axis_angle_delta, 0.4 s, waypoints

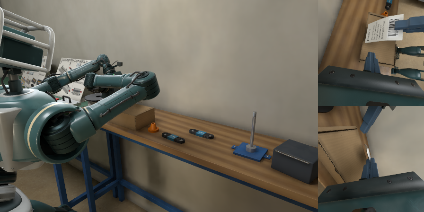R 505 1 161, 89 4 -46, 46 1 89, 0. L 560 91 134, 0 -60 -80, -100 0 0, 0. Base. Camera -247 -851 463, 73 61 -32, 64 -77 -3

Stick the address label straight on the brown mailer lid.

right position: -1.1 -0.2 -3.0; rotation: -0.72 -0.35 -0.60 0.5; gripper: 0.0
left position: 0.1 0.0 0.0; rotation: 0.96 -0.26 -0.09 0.5
base: -0.1 0.1 0.0
